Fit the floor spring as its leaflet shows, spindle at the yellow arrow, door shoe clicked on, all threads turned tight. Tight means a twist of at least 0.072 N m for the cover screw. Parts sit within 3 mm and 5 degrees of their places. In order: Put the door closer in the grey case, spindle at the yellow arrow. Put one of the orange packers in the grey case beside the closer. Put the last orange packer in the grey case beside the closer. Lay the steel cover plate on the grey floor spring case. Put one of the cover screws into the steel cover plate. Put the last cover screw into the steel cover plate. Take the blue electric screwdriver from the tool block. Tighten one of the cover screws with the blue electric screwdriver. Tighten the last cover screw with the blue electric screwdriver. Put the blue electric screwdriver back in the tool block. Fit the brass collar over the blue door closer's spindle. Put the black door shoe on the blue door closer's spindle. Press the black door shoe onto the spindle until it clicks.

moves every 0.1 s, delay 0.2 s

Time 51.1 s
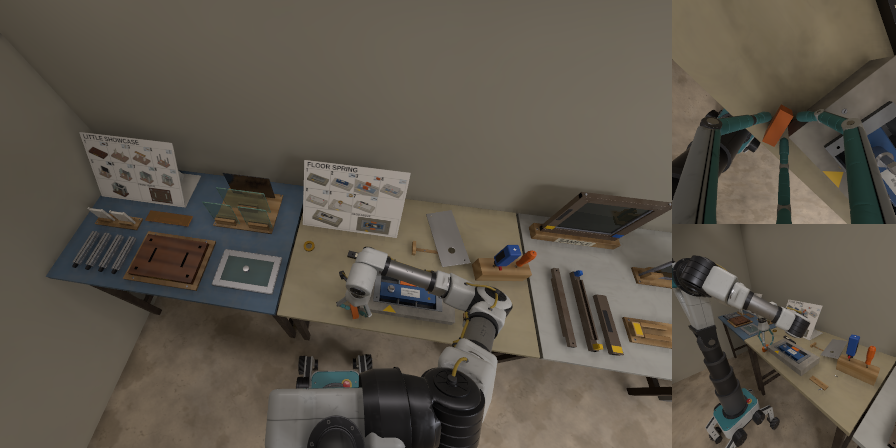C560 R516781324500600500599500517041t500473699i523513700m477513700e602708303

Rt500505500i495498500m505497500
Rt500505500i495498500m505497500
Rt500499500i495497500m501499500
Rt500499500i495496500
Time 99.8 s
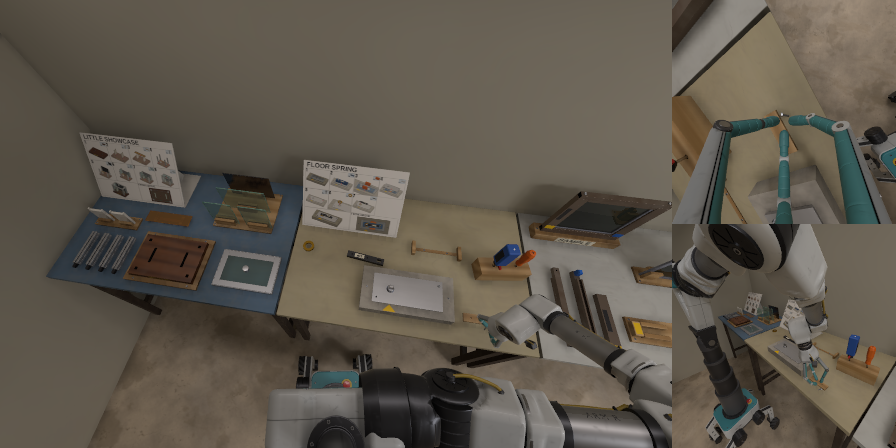C560 R633773302524596516409528468016t500486700i513508700m488507699e639638234

hold
R502504501497500505500t500498500i501500500m498501500
R506510502494500509500
R510515504491499514500t500499500
R512519506489499517500
R511520506490499516500
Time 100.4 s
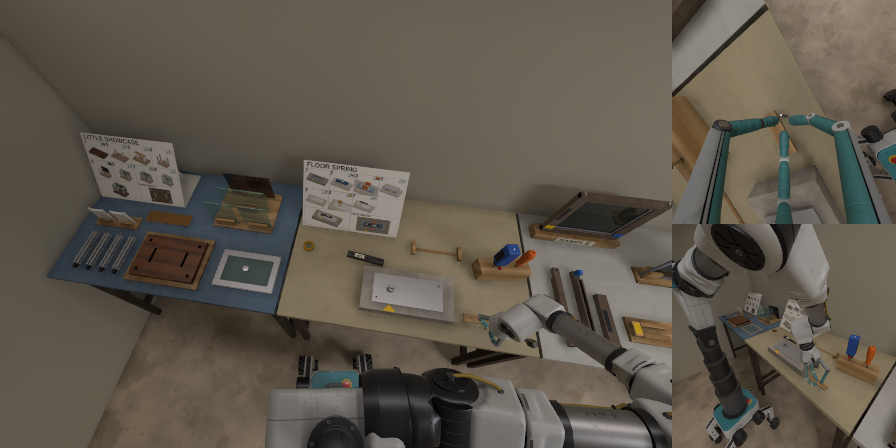C560 R634775302519598511408521467019t500484700i513508700m486508699e640639236

R508519506493499512500
R503515503496499507500
R500510501
R499505499
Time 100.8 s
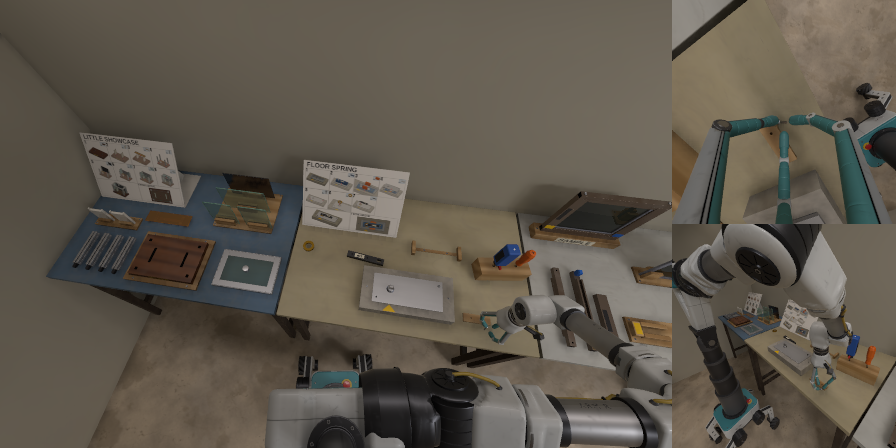C560 R636781303503600501406503465019t500484700i514508700m486508699e640644240

hold
hold
hold
hold
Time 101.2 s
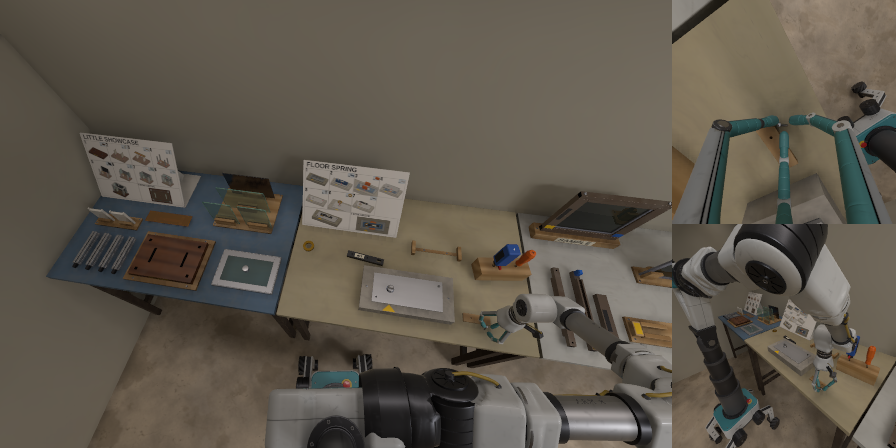C560 R636784304500600500406500465019t500484700i514508700m486508699e640647242

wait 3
R499500500
R499502501
R499505501
R499506501
R499505500
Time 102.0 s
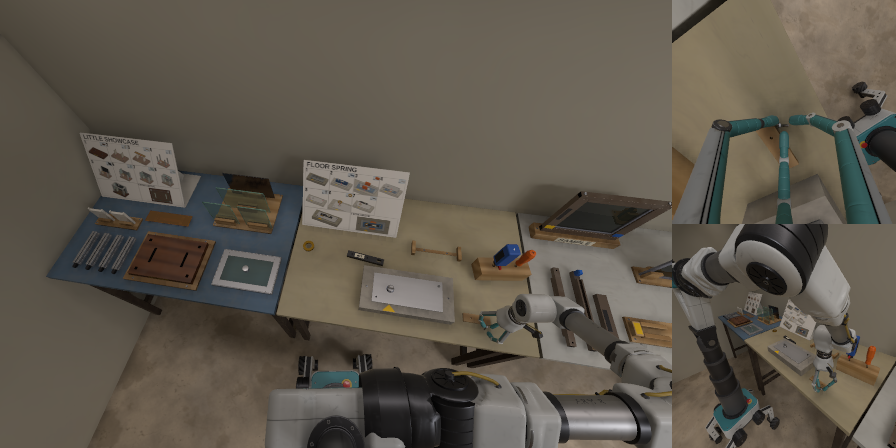C560 R636785304500600500406500465019t500484700i514508700m486508699e641647242

R498503499
R498501499
hold
Rm499499501
